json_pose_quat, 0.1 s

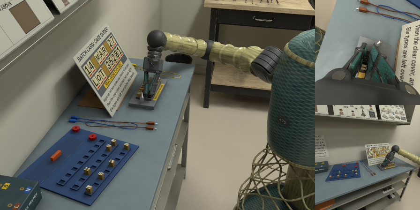R 507 -499 62, 38 37 -85, 70 -72 0, 15. Base. Camera 1294 830 939, -45 -72 -52, -85 53 1
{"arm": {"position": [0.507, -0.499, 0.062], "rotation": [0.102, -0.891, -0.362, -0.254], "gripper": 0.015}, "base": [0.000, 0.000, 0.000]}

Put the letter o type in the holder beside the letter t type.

{"arm": {"position": [0.507, -0.500, 0.062], "rotation": [0.101, -0.891, -0.363, -0.254], "gripper": 0.008}}
